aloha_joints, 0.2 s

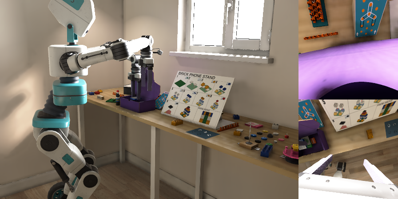R joints 109 43 -94 97 -75 97 -126, 466 -208 199, 0 0 -100, 0 -100 0, 128. L joints 102 24 -107 92 100 -78 89, 476 90 75, 0 0 -100, 39 -92 0, 49. Torso joints 275. Base. Camera 28 -1780 480, 27 94 -21, 96 -28 1
[1.775, 0.418, -1.860, 1.610, 1.752, -1.363, 1.551, 0.38, 1.902, 0.754, -1.646, 1.698, -1.311, 1.690, -2.190, 1.00, 0.275, 0.000, 0.000, 0.000]

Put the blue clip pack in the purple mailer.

[1.742, 0.409, -1.903, 1.607, 1.722, -1.305, 1.557, 0.36, 1.902, 0.754, -1.646, 1.699, -1.312, 1.689, -2.190, 1.00, 0.276, 0.000, 0.000, 0.000]
